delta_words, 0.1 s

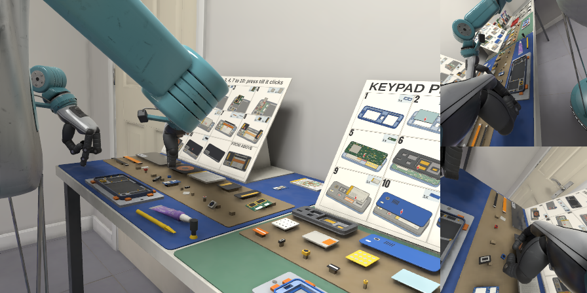R -117 225 868, 0 100 2, -20 -2 98, 5, tips 18 33 107, 18 61 108, 6 44 74. L -330 211 838, 0 100 0, -97 0 26, 0, tips 21 -44 80, 17 -48 124, 6 -44 75. Base. Camera 252, 1 19 98, 100 -4 0

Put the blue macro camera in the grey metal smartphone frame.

R left 1 down 4 tipaway 0 close 1t500500500i500500500m500499500 L right 0t500500500i500500501m501500500 B500500500
